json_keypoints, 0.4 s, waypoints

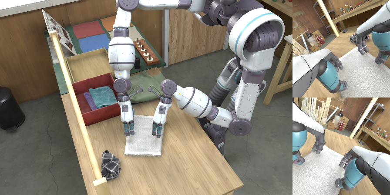R 669 94 61, -8 8 -99, 39 92 4, 46, tips 21 25 153, 30 92 154, 5 91 155. L 539 154 60, 11 -3 -99, -52 -86 -3, 46, tips 21 -24 154, 30 -91 155, 6 -91 154. Base. Camera 868 1005 1221, -22 -67 -71, -94 35 -4
{"right": {"points": [678.5, 84.4, 180.2, 655.9, 63.3, 59.6, 681.9, 124.2, 62.3], "thumb": [21.0, 24.8, 153.2], "index": [29.7, 91.5, 154.3], "middle": [5.4, 91.4, 154.8]}, "left": {"points": [526.3, 156.7, 179.1, 521.9, 125.2, 58.8, 556.2, 182.0, 61.0], "thumb": [21.3, -24.5, 153.5], "index": [29.7, -91.0, 154.6], "middle": [5.9, -91.4, 154.4]}, "base": [0.0, 0.0, 0.000]}

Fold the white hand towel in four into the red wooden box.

{"right": {"points": [675.2, 88.4, 148.3, 652.6, 66.4, 27.8, 679.1, 127.2, 30.0], "thumb": [21.1, 25.0, 153.2], "middle": [5.4, 90.9, 154.8]}, "left": {"points": [525.6, 160.6, 147.7, 519.6, 128.1, 27.7, 554.5, 184.5, 29.0], "thumb": [21.4, -24.3, 153.5]}}
